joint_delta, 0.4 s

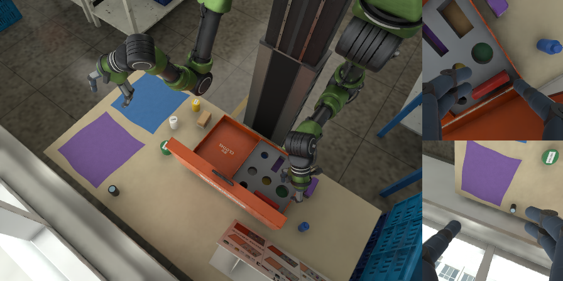R joints 3 13 139 -48 -105 -144, 480 -350 1206, 26 -21 -94, -32 90 -29, 85, tips 0 -52 145, 12 50 146, -12 50 146. L joints -1 -34 137 -30 -77 -129, 291 272 951, 0 0 -100, 65 76 0, 55, tips 0 37 146, 12 -35 146, -12 -35 147. Torso joints 725. Base. Camera 732 235 1964, -37 -27 -89, -60 80 1

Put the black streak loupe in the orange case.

R504492383581573535489t500505500i500496500m500496500 L500500500500500500501t500500500i500500500m500500500 B500500500
